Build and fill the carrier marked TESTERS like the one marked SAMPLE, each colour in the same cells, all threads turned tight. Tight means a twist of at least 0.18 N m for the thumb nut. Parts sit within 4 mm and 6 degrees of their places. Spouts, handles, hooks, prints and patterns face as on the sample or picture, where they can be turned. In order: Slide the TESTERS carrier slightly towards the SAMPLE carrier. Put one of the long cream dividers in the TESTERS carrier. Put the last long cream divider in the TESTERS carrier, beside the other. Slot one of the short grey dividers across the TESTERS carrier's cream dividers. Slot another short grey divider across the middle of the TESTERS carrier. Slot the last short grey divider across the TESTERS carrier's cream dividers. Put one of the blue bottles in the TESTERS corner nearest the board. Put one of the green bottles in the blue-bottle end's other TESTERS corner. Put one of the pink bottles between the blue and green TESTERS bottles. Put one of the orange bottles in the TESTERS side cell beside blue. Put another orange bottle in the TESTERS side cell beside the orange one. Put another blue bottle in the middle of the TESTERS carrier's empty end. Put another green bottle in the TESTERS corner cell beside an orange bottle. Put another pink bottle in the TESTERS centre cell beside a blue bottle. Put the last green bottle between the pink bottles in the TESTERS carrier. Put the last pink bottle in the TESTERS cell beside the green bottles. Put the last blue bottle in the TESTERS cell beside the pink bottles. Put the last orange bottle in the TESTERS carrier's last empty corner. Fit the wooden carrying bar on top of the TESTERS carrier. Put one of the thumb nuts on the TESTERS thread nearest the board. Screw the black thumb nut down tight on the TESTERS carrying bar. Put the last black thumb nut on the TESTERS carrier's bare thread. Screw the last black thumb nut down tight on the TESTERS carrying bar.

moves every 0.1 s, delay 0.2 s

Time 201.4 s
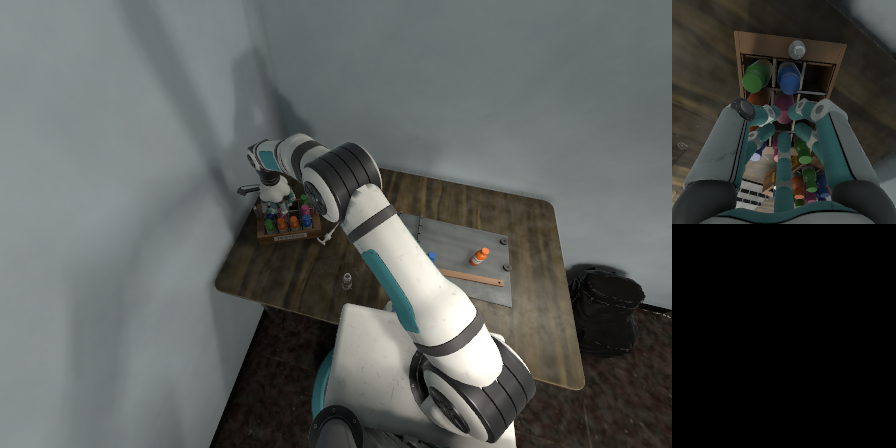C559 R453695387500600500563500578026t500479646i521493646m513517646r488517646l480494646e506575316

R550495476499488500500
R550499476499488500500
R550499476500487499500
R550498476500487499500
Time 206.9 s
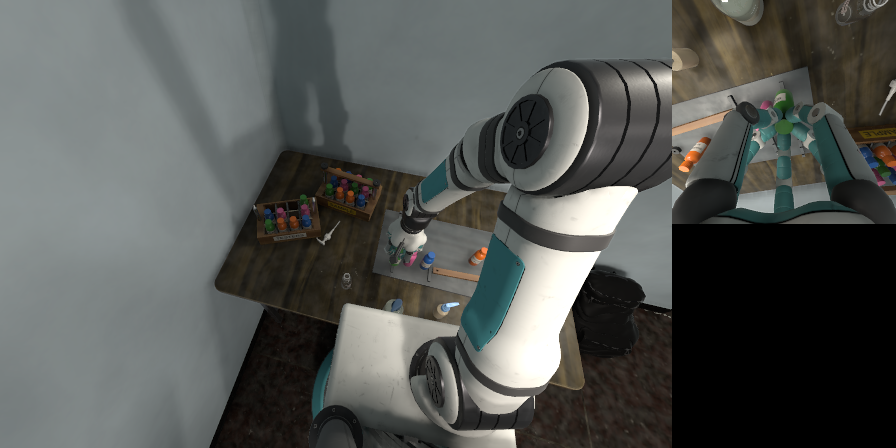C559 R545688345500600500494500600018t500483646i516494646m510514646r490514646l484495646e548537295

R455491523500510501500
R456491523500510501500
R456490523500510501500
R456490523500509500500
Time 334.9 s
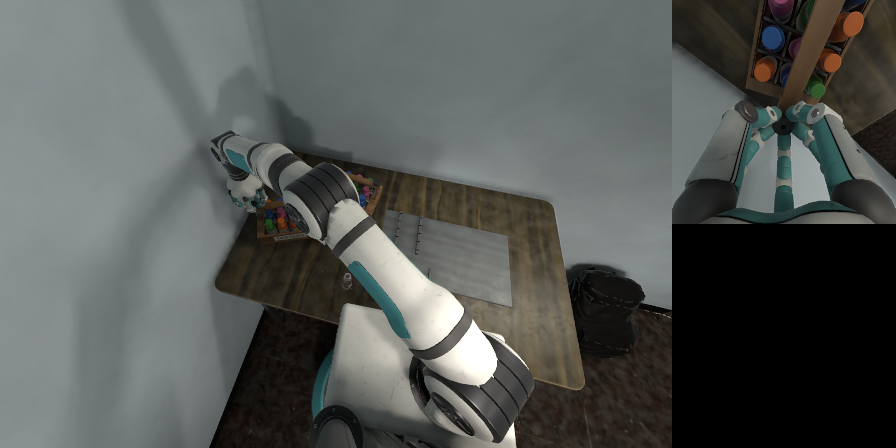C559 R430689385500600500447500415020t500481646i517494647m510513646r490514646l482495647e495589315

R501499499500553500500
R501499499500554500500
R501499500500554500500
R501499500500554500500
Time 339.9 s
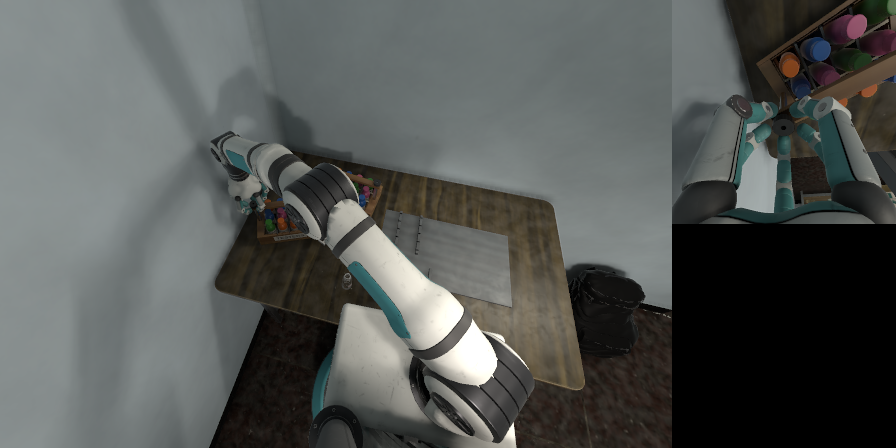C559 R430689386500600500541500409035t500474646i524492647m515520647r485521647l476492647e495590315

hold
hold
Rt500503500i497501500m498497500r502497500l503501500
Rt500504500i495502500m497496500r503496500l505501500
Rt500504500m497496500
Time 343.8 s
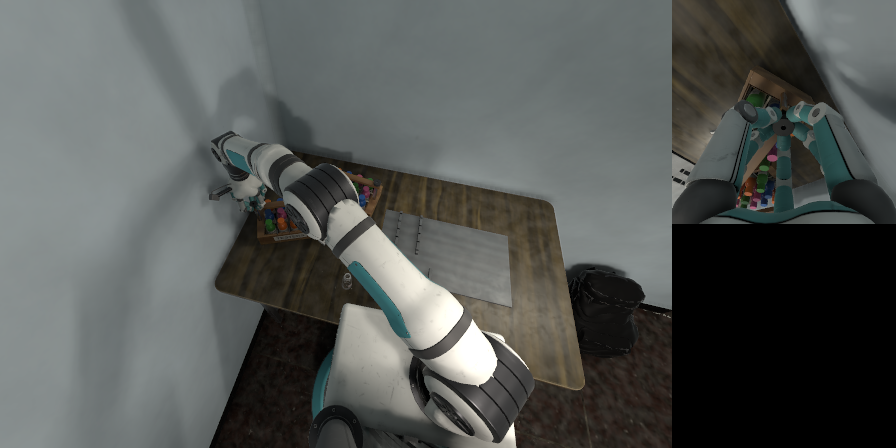C559 R430690386500600500527500596020t500482646i517495647m510514646r489514646l482494646e495590315

Rt500503499i495501498m497497498r503496498l505501498
Rt500499500i501500500m500501500r500501500l499500500
hold
Rt500499500m500501500r500501500
Ri500500499r499500500l499499500
Rt500497500i502499500m501502500r498502500l497499500
Rt500494500i506498500m503505500r496505500l494498500
Ri506498500m504506500r497504500l496499500
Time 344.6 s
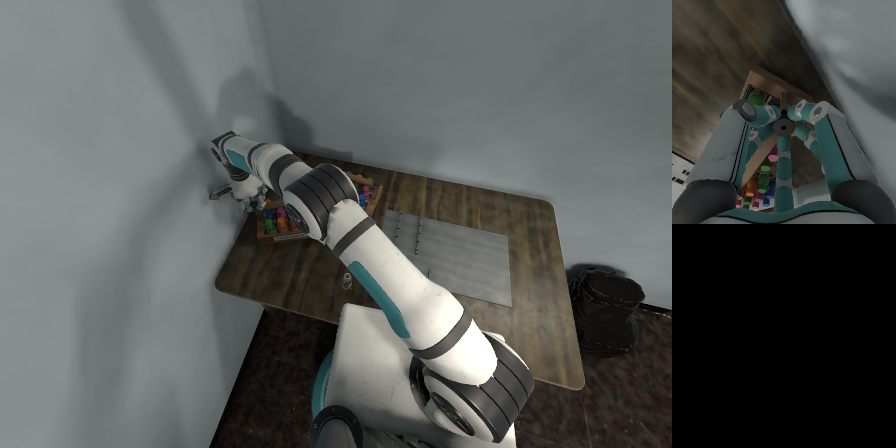C559 R430690386500600500527500596024t500480647i520494647m512516647r488516647l480494647e495590315

Rt500497500i504498500m503504500
R500497499i501499500m501502500
Ri499500500
R501496499500497500500
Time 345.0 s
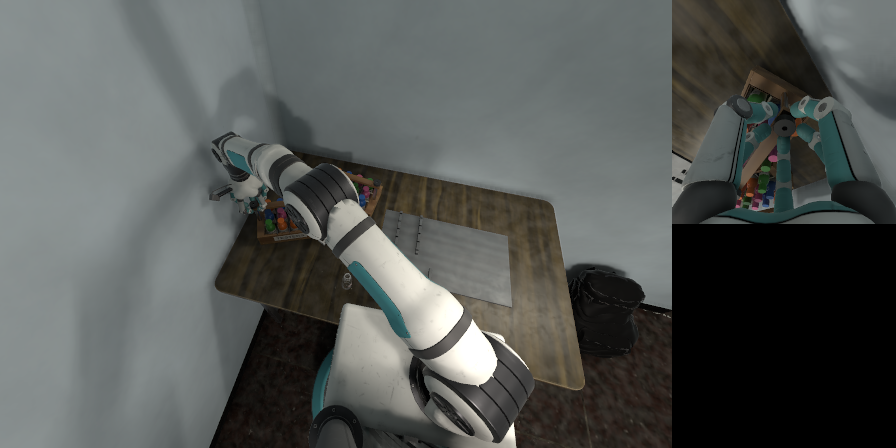C559 R430690386500600500526500596035t500474646i525492647m515521647r485520646l476492647e495590315

R501497498500479500500
R501498499500459500500
R501499499500448500500
R501498499500446500500
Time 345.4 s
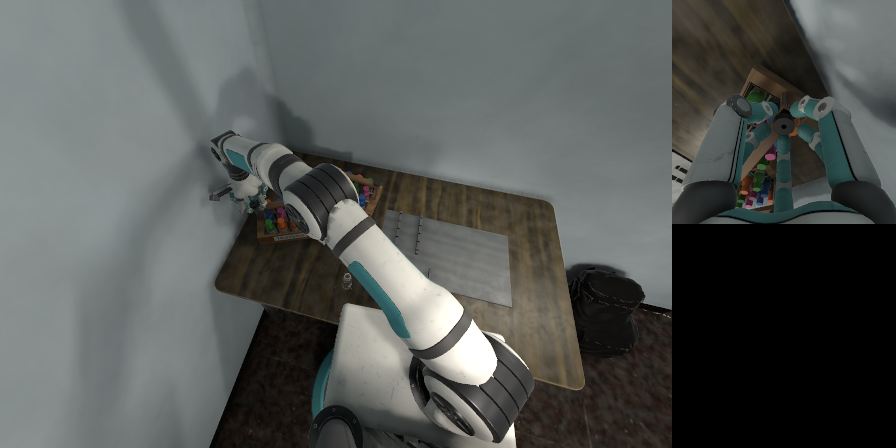C559 R430689386500600500514500599035t500474646i524492647m515521647r485520647l476492647e495590315

R501498498500447500500
R501499498500447500500
R501499498500447500500
R501499499500446500500
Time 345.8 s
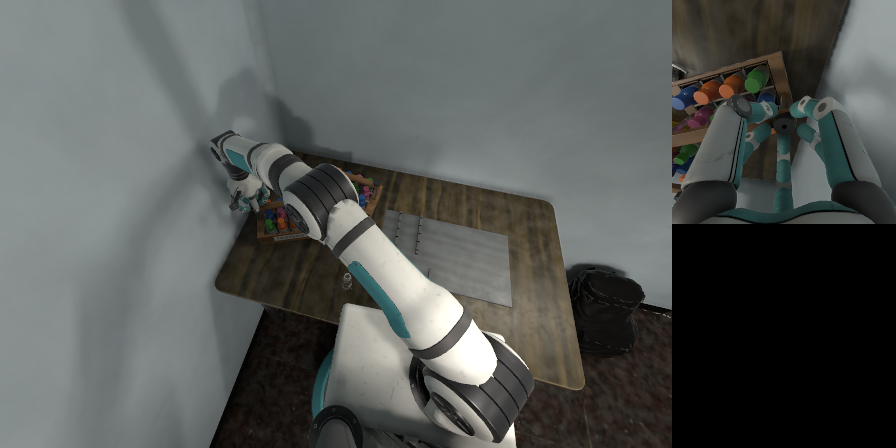C559 R430689386500600500441500581035t500474646i524492647m515521647r485520647l476492647e495590315

R501498499500446501500
R501499499500447501500
R501499499500447500500
R501499498501447500500
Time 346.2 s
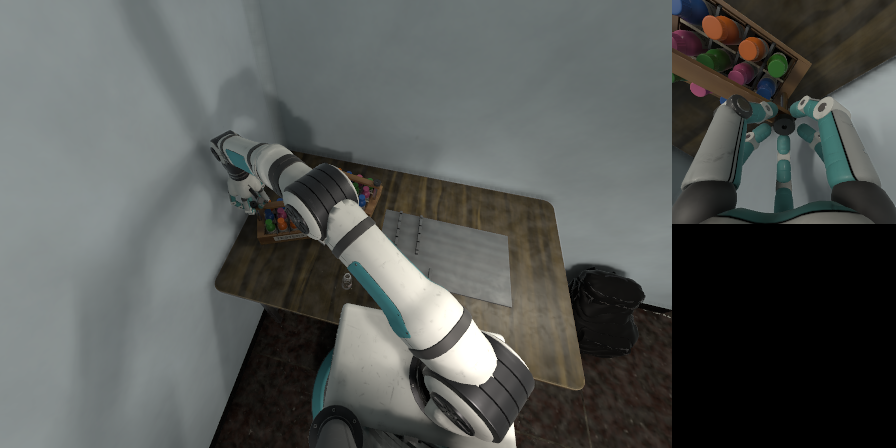C559 R430689386500600500400500505035t500474646i524492647m515521647r485520647l476492647e495590315

R501498498501447500500
R501498498500446500500
R501498499500446500500
R501499499500447500500
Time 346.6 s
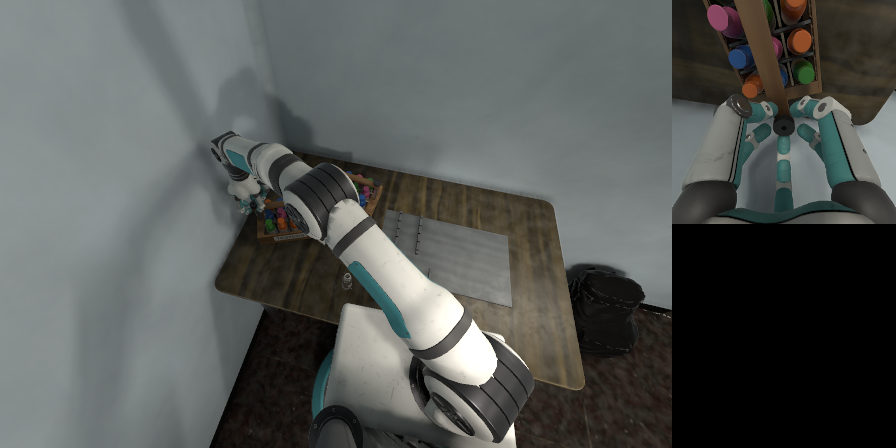C559 R430689386500600500426500433035t500474646i524492647m515521647r485520647l476492647e495589315

R501499499500447500500
R501499499500447500500
R501498499500447500500
R501498498500450500500
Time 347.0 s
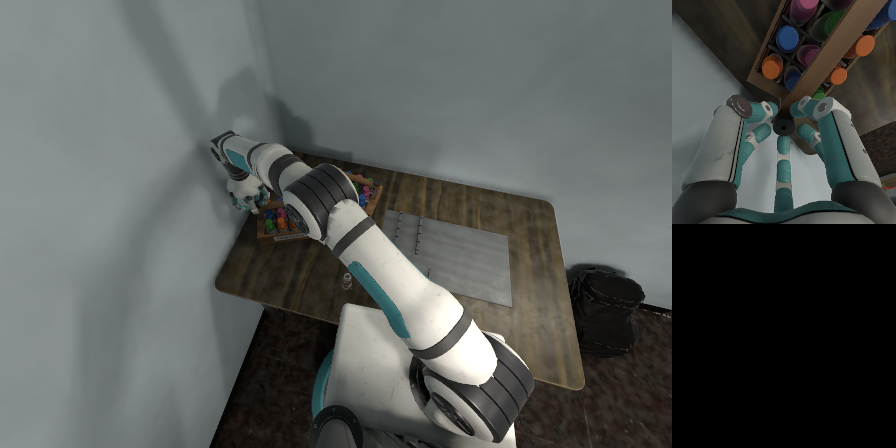C559 R430689386500600500496500400035t500474646i524492647m515521647r485520647l476492647e495590315

R501499498500468501500
hold
hold
R501498499501500500500
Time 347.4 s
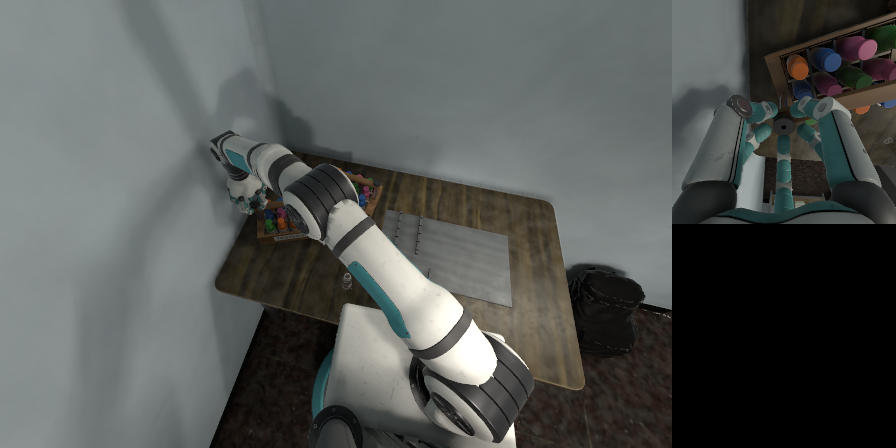C559 R430689386500600500551500414035t500474646i524492647m515521647r485520647l476492647e495590315

hold
R501498498500500500500
hold
R501499499t500502500i498501500m499499500r501499500l502500500
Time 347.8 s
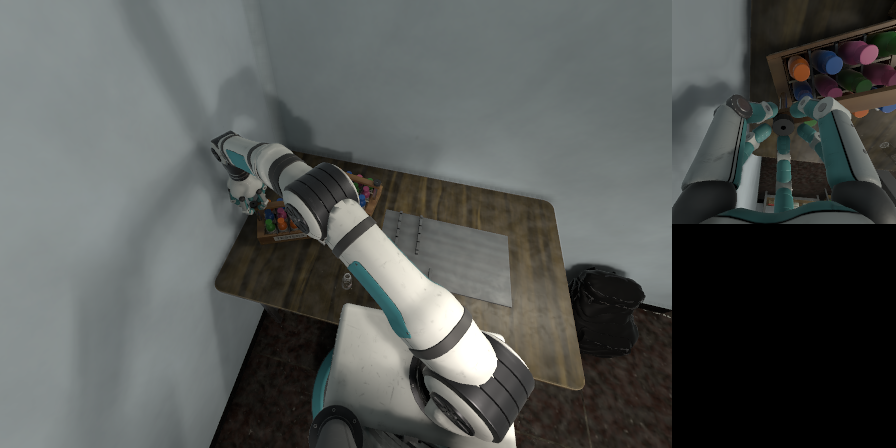C559 R430689386500600500551500414035t500474646i524492647m515521647r485520647l476492647e495589315

Rt500505500i495502500m497496500r503496500l505501500
hold
Rt500505500i495502500m497496500r503496500l505502500
Rt500505500i494502500m497496500r503496500l505502500
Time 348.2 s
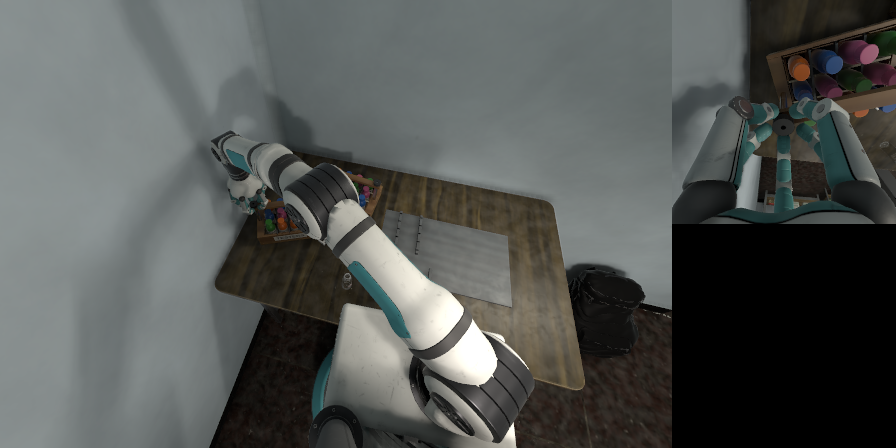C559 R430689386500600500551500414029t500478647i521493647m513518647r487518647l479493647e495589315

Rt500505500i494502500m497496500r503496500l501500500
Rt500500499i499500499m497495500r501500500l500500499
Rt500503498i494501497m498497498r503496497l506502497
Rt500508496i488504493m494492494r508490493l514505493
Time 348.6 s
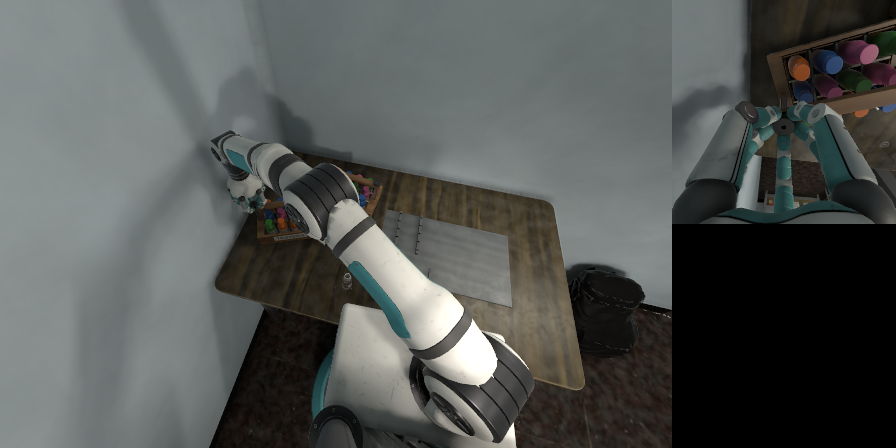C559 R430689386500600500551500414023t500480647i519494648m511515648r488516648l480493647e495589315

Rt500513494i481506490m491487490r511485490l519506490
Rt500514493i480506488m489486489r512484489l520506489
R501499499
R501499499500504500500m490486490
R501499499500522500500
R501500499500541500500
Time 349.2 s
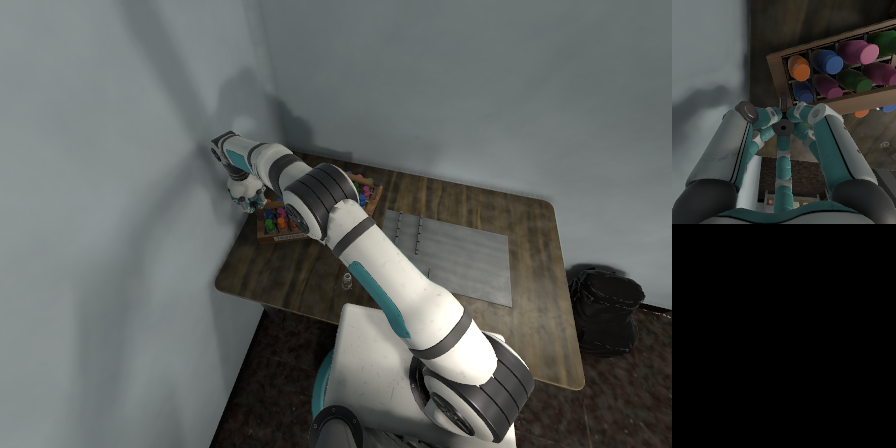C559 R430689386500600500551500414020t500482646i517495647m510514646r489514646l482495647e495590315

R501500499500551500500
R501499499500553500500m489487490l520503489
R501499499500554500500
R501499499500554500500
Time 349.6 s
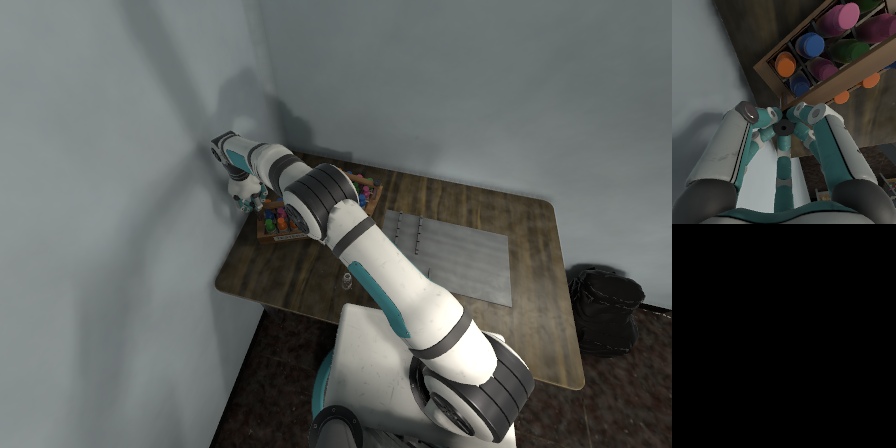C559 R430690386500600500503500400020t500482646i517495647m511514646r489515646l482495646e495590315

R501499499500554500500
R501499499500553500500
R501499499500553500500
R501499499500554500500
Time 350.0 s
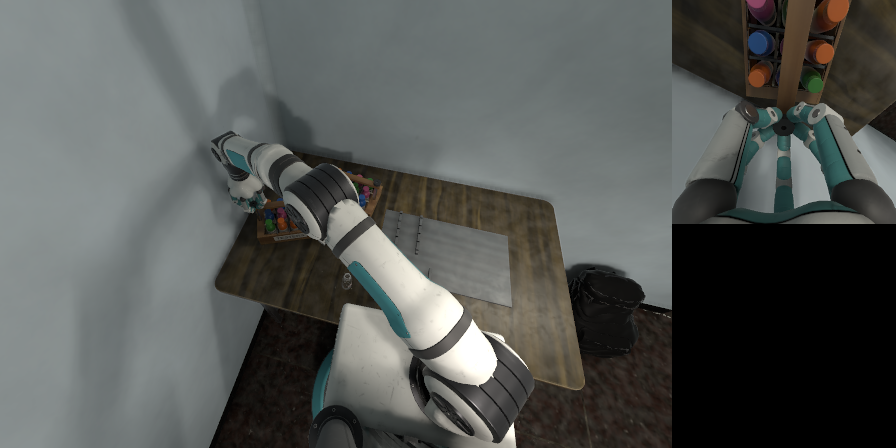C559 R430690386500600500424500435020t500482646i517495647m511514646r489515646l482495646e495590315

R501500499500554500500
R501500499500553500500i480504489m488487490l519502490
R501499499500553500500
R501500499500554500500
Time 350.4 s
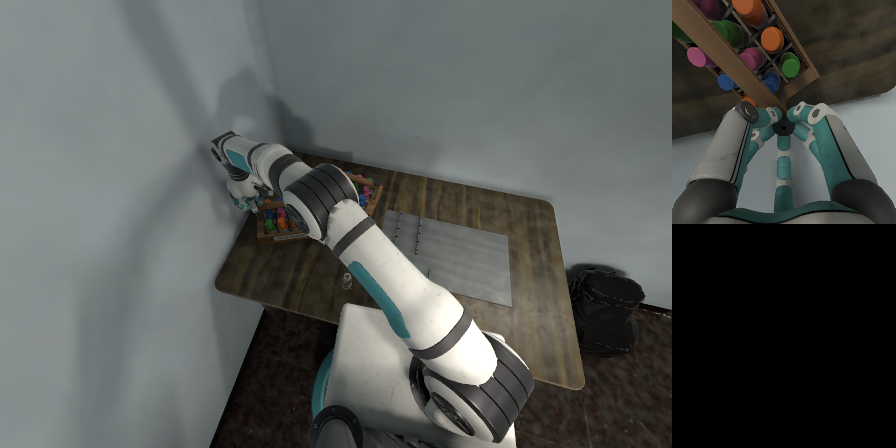C559 R430690386500600500400500508020t500482646i517495647m511514646r489515646l482495646e495590315

R502500499500554500500
R502499499500553500500
R502500499500553500500
R502500499500554500500
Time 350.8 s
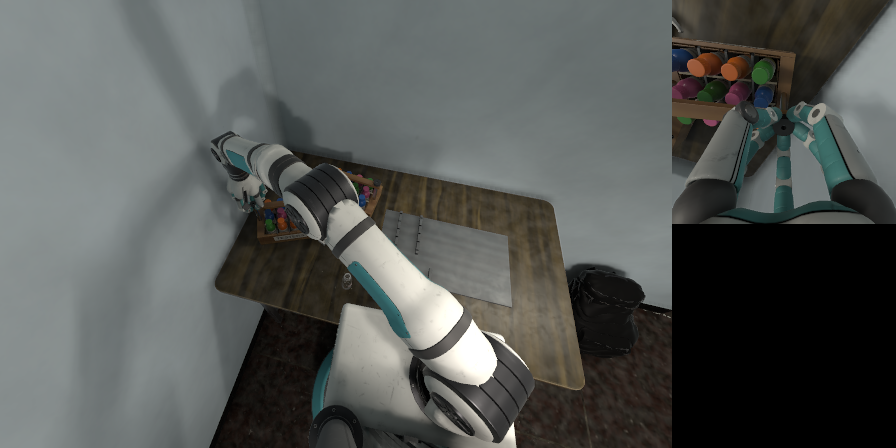C559 R430690386500600500428500570020t500482646i518495647m510514646r489514646l482494647e495590315

R502500499500554500500
R502500499500550500500
R502500499500531500500
R502500498500512500500
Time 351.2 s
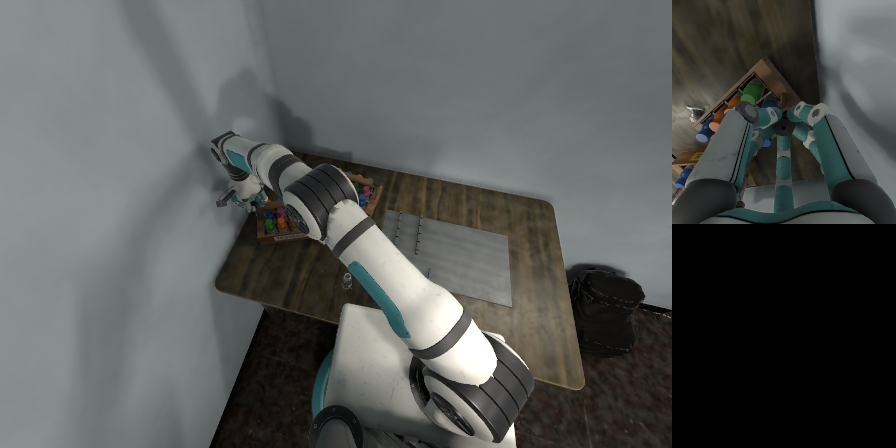C559 R430690386500600500508500600020t500482646i518495647m510514646r489514646l482494647e495590315

hold
Ri479503488m487488490r511485490
Rt500510495i484502492m490491493r508489493l515502493
Rt500503499i494501498m497497498r503496498l505501498
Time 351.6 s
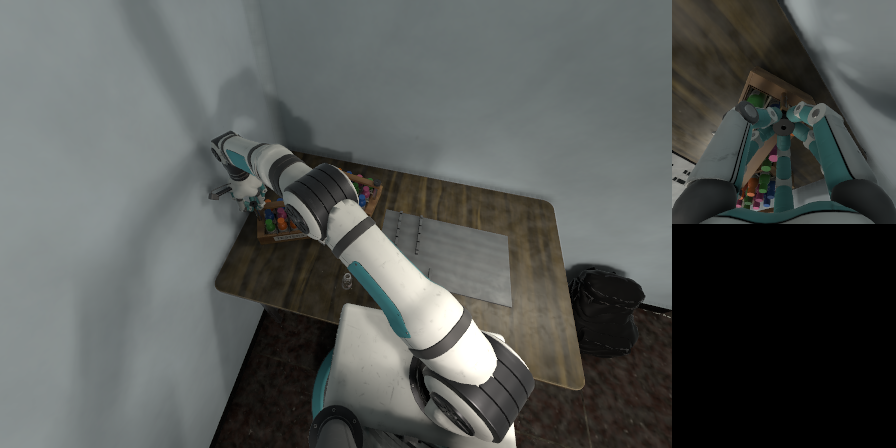C559 R430690386500600500528500596021t500481647i518495648m511515646r489515647l482494647e495590315

Rt500499500i500501500m501500500r500501500l499500500
Ri501500500
R501500499t500499499m500501499r500500499
Ri500500499m500501499r499500499l499499499
Rt500497500i502499500m501503500r498502500l497499500
Rt500494500i506498499m503505500r496505500l494498499
Rt500494500i507497499m503504501r497505500l495498500
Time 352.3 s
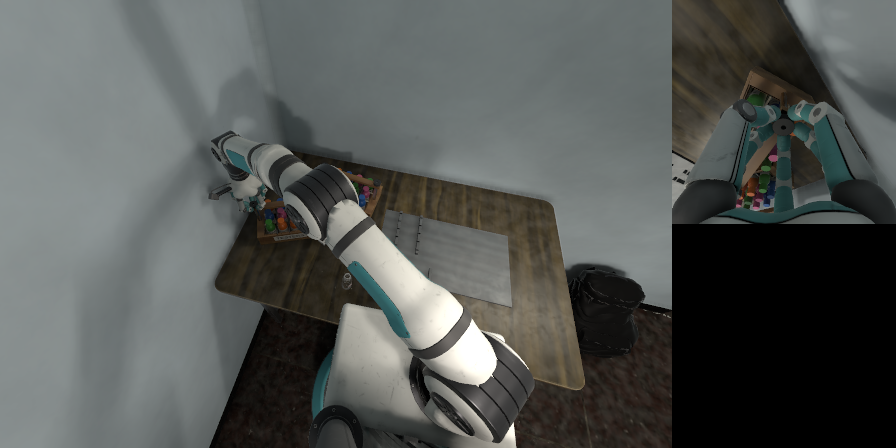C559 R430690386500600500527500596024t500480646i520494648m512515646r488516646l480494647e495590315

Rt500497500i504498499r498503500l497499500
R501498498i501499500
R501497498
R501496498500496500500
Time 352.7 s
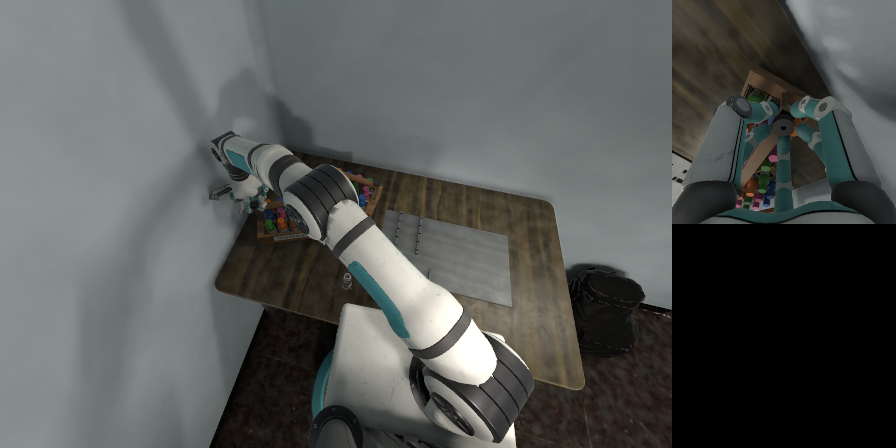C559 R430690386500600500527500596035t500474646i525492646m515520647r485520646l475492646e495590315

R501497499500478500500i499500500m500501500
R501498499501458500500
R501499499500449500500
R501498498500447500500
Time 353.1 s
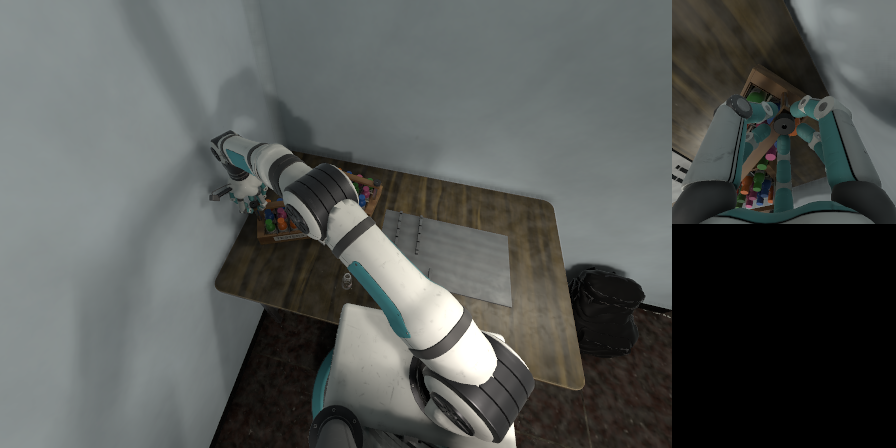C559 R430689386500600500506500600035t500474646i525492647m515520647r485520646l475492646e495590315

R501498499500446500500
R501499499500446500500
R501499499500447500500
R501499498500447500500
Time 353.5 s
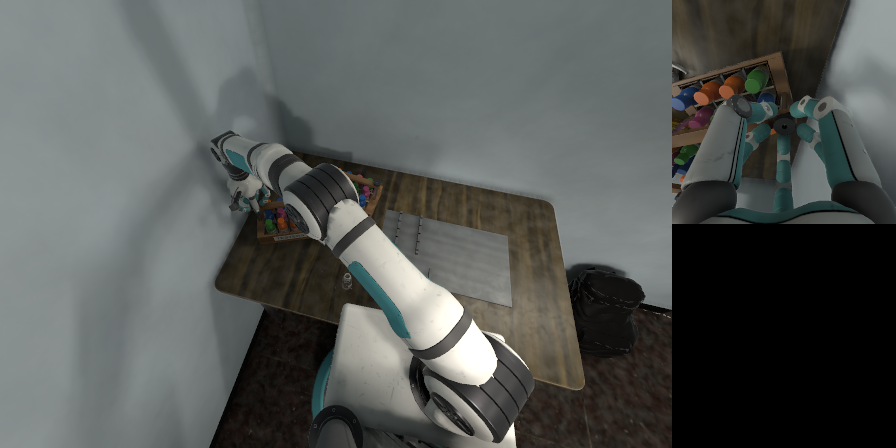C559 R430689386500600500433500574035t500474646i524492647m515521647r485520646l475492646e495590315

R501498498500446500500
R501498499500446500500
R501498499500447500500
R501499499500447500500
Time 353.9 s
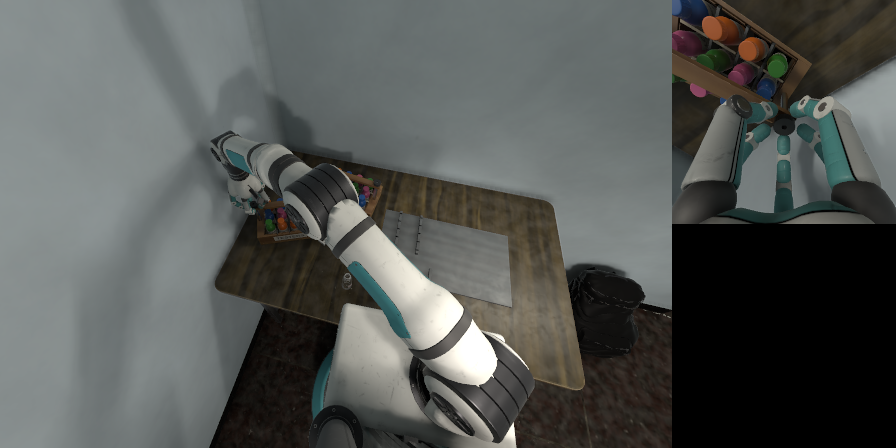C559 R430689386500600500400500505035t500474646i524492647m515521647r485520646l475492646e495590315

R501499498500447500500
R501499498500446500500
R501499498500446501500
R501499499500447501500
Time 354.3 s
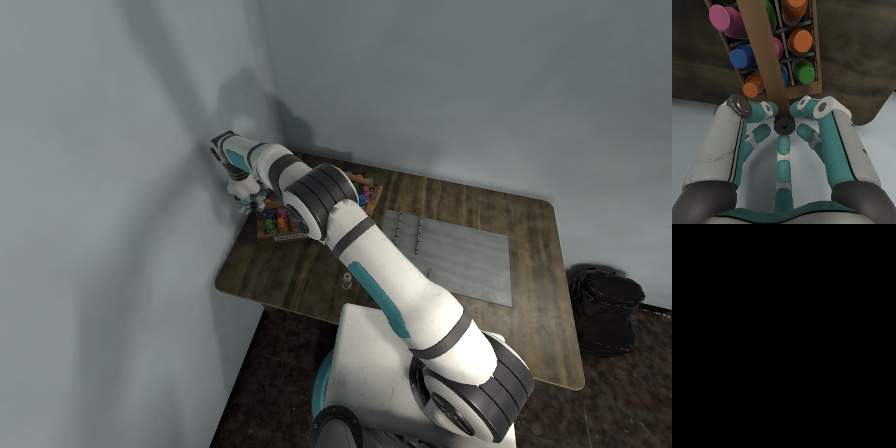C559 R430689386500600500426500433035t500474646i524492647m515521647r485520646l475492646e495590315

R501498499500447500500
R501498499501447500500
R501499498500446500500
R501498498500450500500
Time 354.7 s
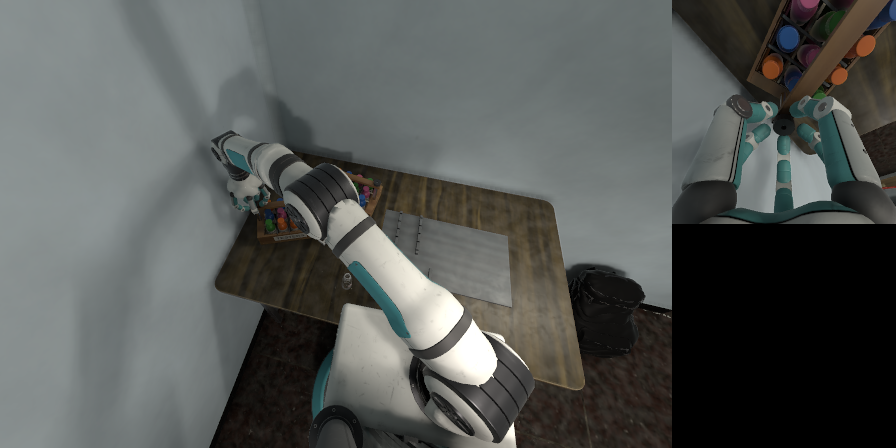C559 R430689386500600500496500400035t500474646i524492647m515521647r485520646l475492646e495590315

R501498499500469500500
R501499499500488500500
R501499499
hold
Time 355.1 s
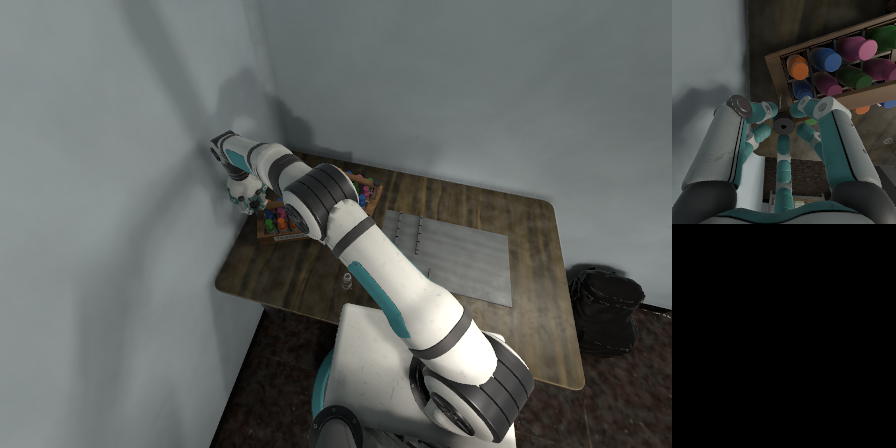C559 R430689386500600500551500414035t500474646i524492647m515521647r485520646l475492646e495590315

Rt500501500i498501500m499498500r501500500l501500500
Rt500505500i495502500m497496500r503497500l504501500
Rm497496500
Rt500505500i495502500m497496500r502497500l504501500
Rt500505500i495502500m497495500r502496500l505502500
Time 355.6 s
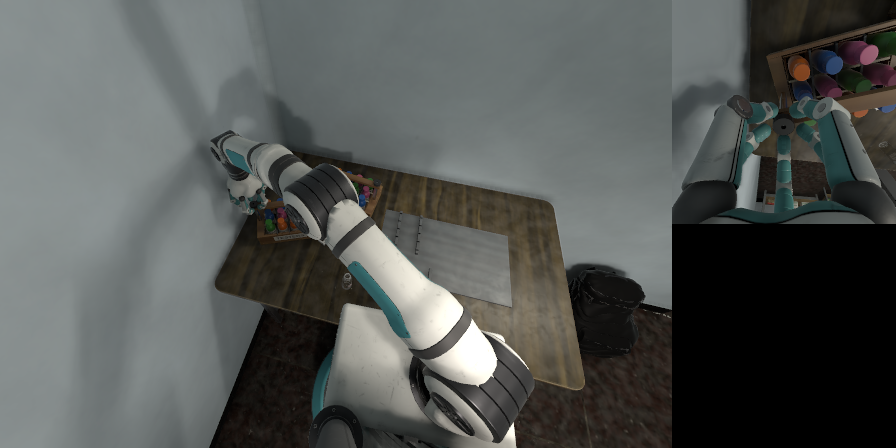C559 R430689386500600500551500414031t500477647i522493647m513519647r486519646l477493647e495590315

Rt500505500i495502500m497495500r502496500
Rt500503500i499500500m497495500r503496500l505502500
Rt500503498i494502497m497495497r503497498l505501498
Rt500508495i487504492m493490492r507491493l512503493
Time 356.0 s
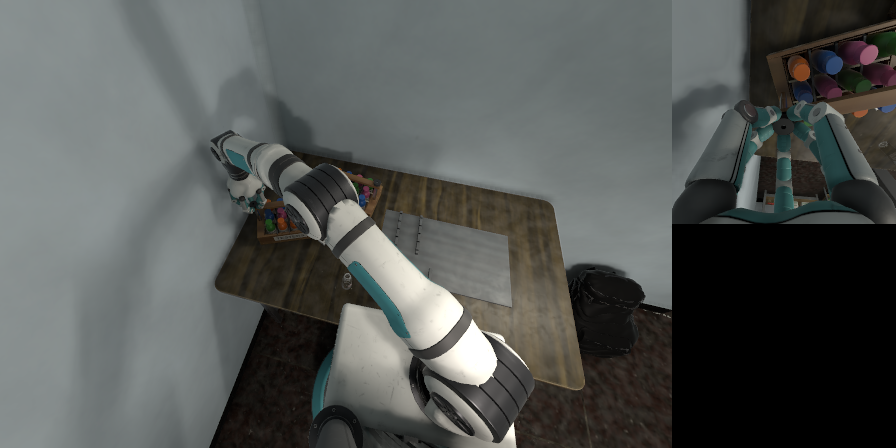C559 R430689386500600500551500414023t500481647i518494648m511515648r488516647l480494647e495590315

Rt500513492i481506488m489485488r511486489l517505489
Rl517505489
R501499499
R501499498501504501500
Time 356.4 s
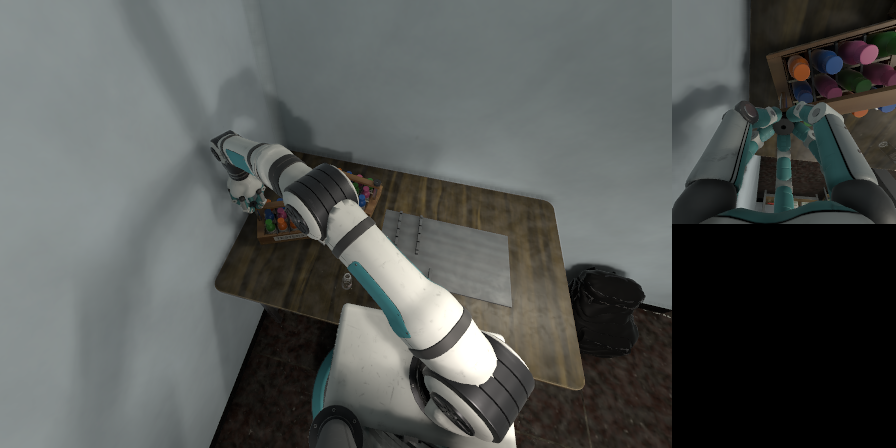C559 R430689386500600500551499414020t500482646i517495646m510514646r489515646l482494646e495590315

R501500498501522500500
R501500499500542500500m489486490
R501499499500551500500
R501499499500553500500
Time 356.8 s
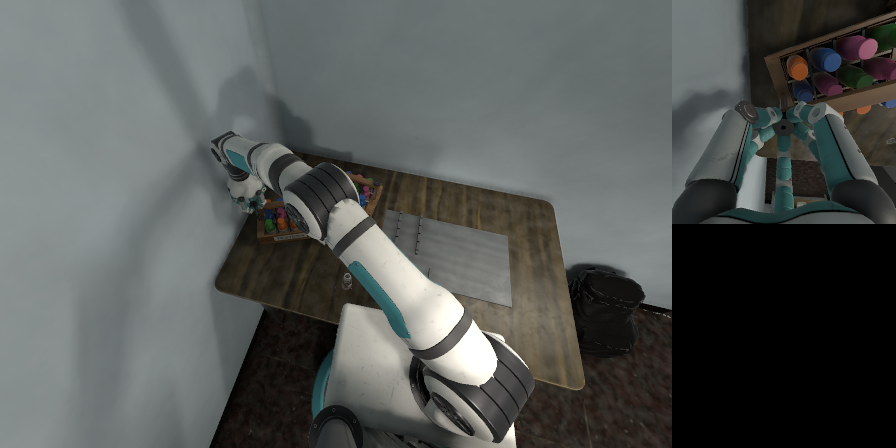C559 R430690386500600500540500408020t500482646i517495646m511514646r489515646l482495646e495589315

R501499499500554500500m488486490l517503491
R501499499500554501500
R501499499500554500500
R501499499500554500500
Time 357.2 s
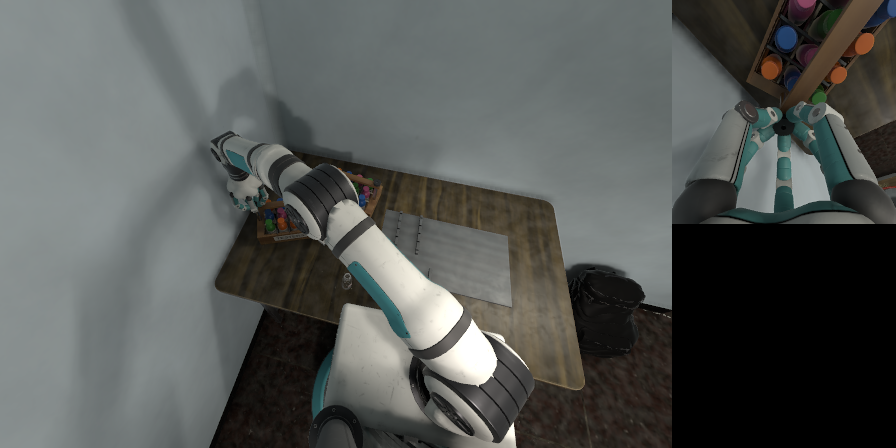C559 R430690386500600500464500407020t500482646i517495646m511514646r489515646l482495646e495590315

R501500499500553500500
R501500499500553500500
R501499499500554500500
R501500499501554500500i482505490l517502491
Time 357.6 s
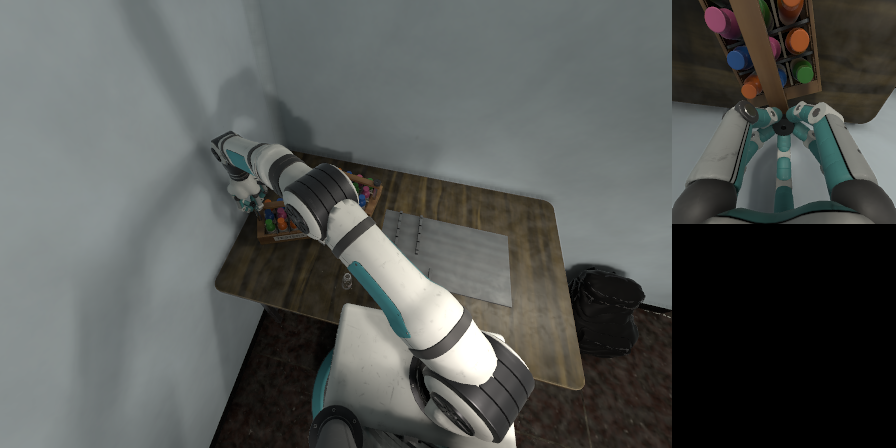C559 R430690386500600500405500469020t500482646i517495646m510514646r489515646l482495646e495590315

R501500499501554500500
R501499499500553500500
R502500499500553500500
R502500499500554500500
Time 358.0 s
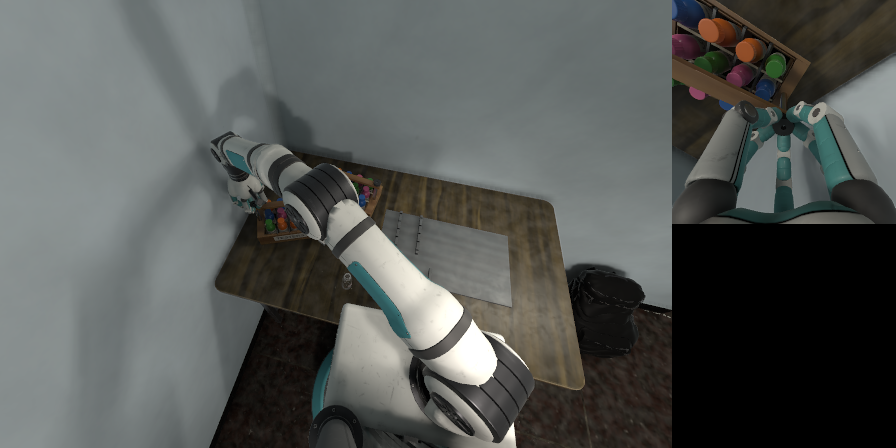C559 R430690386500600500411500546020t500482646i517495646m510514646r489515646l482494646e495590315

R502499499500554500500
R502500499500554500500
R502500499500554500500
R502500499500550500500
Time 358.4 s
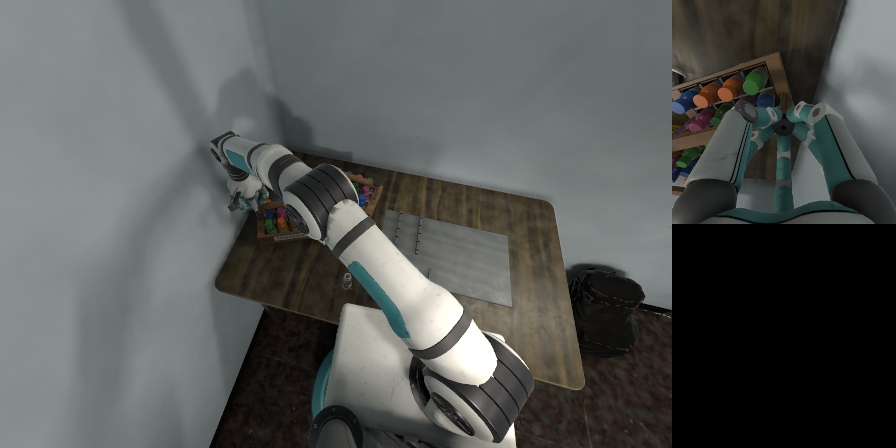C559 R430690386500600500470500595020t500482646i517495646m510514646r489515645l482494646e495590315

R502500499500531500500
R502500498500512500500m487487490r510488492l517502491
hold
hold
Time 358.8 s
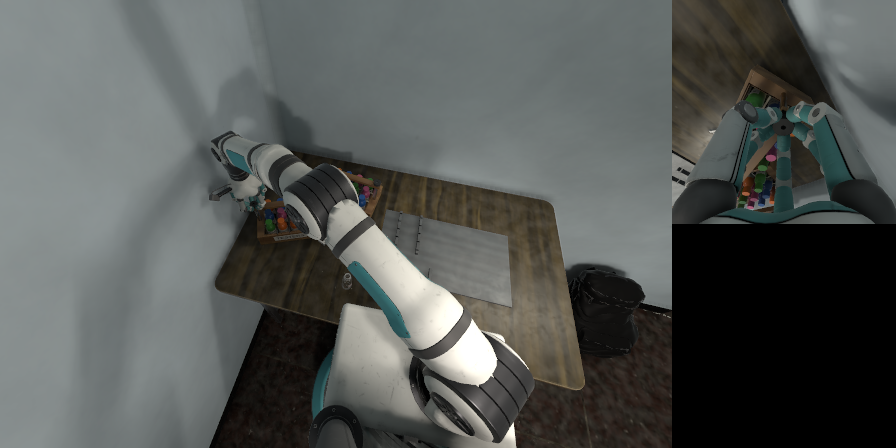C559 R430690386500600500527500596020t500482646i517495646m510514646r489515645l482494646e495590315

R501499499500500500500
hold
hold
hold
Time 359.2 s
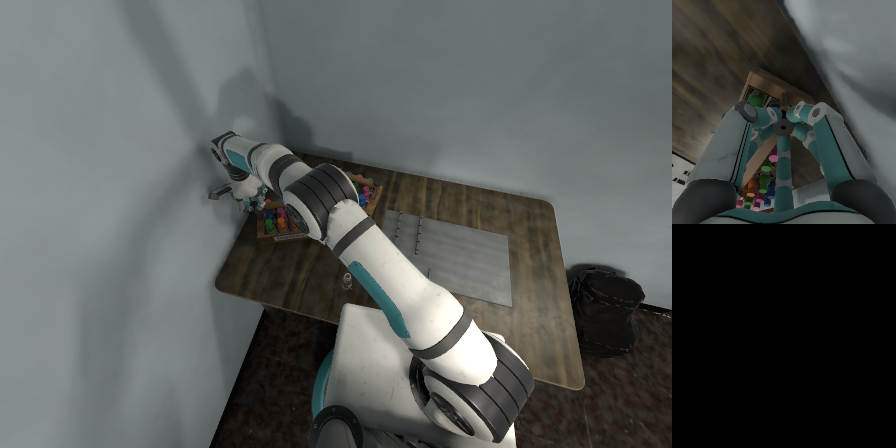C559 R430690386500600500528500596020t500482646i517495646m510514646r489515646l482494646e495590315

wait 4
Ri483504490m489487490r510489492
Rt500506497i491502496m495494496r505495497l508501496
Rt500499500i500501500m499500500r500500501l500500501
Ri501500500m500501500r500501500l499500500
Rm500501500r500501500
Rt500500499i500500499m500501499r500501499l500500499
Rt500499499i501500499m501501499r499501499l499499499
Rt500495500i505498500m503505500r497504500l495498500
Rt500494500i506498500m504506500r497505500l494498500
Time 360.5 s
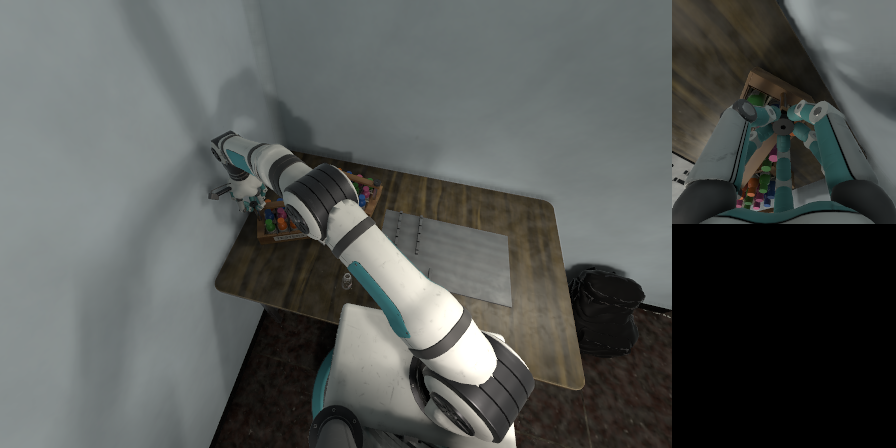C559 R430690386500600500528500596024t500480646i519494646m511516646r487516646l480493646e495590315

Rt500496501m503504501r498504501l496499501
Ri502499500l499500500
R501497498
R501497498500499500500
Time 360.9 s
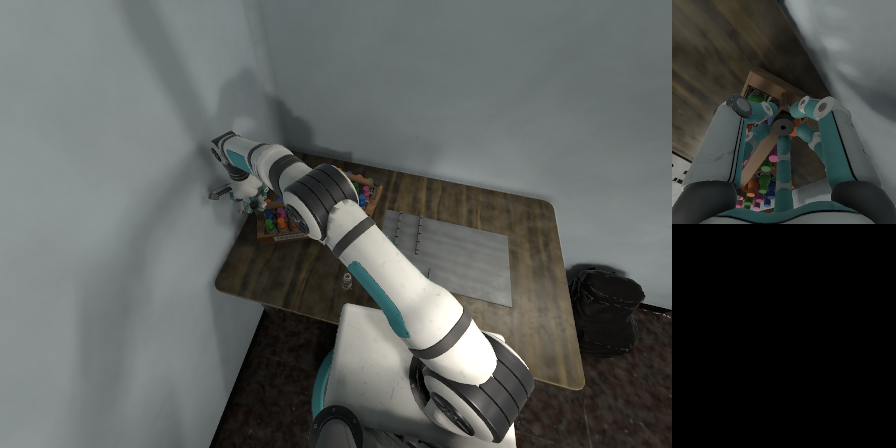C559 R430690386500600500528500596035t500474647i525492646m515521647r485521646l475492647e495590315

R501497498500485500500
R501498499500465500500
R501498499501451500500
R502499499501447500500
